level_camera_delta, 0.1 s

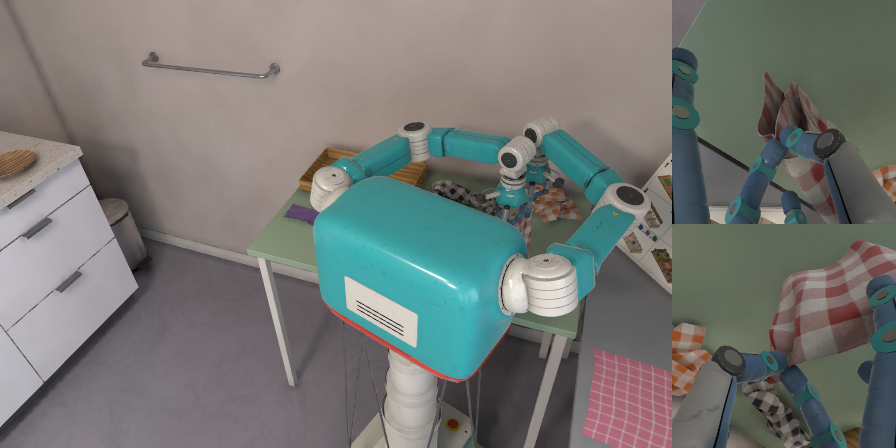R 471 896 1176, 1 100 2, -94 0 34, 0, tips 0 -7 120, 76 0 122, 0 5 118, -75 0 122. L 383 895 1078, 2 100 2, -89 1 45, 0, tips 0 5 123, 78 0 121, 0 -6 123, -81 0 120. Base. Camera 1095, -6 62 78, 100 9 0

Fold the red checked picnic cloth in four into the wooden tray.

R503500498501511499500t500525478i500500500m500468469r500500500 L494501507501511500501t500468470i500500500m500540455r496500497
